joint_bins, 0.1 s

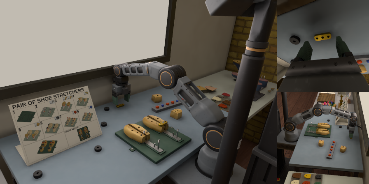R joints -9 51 54 0 75 7, 653 93 41, 0 0 -100, 3 -100 0, 72. Torso joints 327. Base. Camera -316 730 600, 72 -57 -40, -60 -80 5

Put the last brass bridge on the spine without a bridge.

128 129 129 128 127 128 194 128 128 128 128
